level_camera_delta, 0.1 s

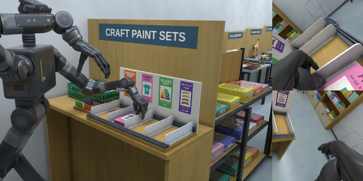R -168 208 1002, 0 100 0, 100 0 -4, 96, tips 15 -12 123, 21 106 124, 4 106 125, -13 107 122, -28 104 102. L 34 551 1438, 7 99 -8, -72 11 68, 1, tips 14 -39 122, 16 -64 125, 7 -45 63, -10 -43 56, -22 -41 51. Base. Camera 613, 0 26 97, 100 -2 0

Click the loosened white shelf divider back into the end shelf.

R500500500500500500500 L501499499500500500528t501527500i499484500m500501505r500502506l500501504 B500500500
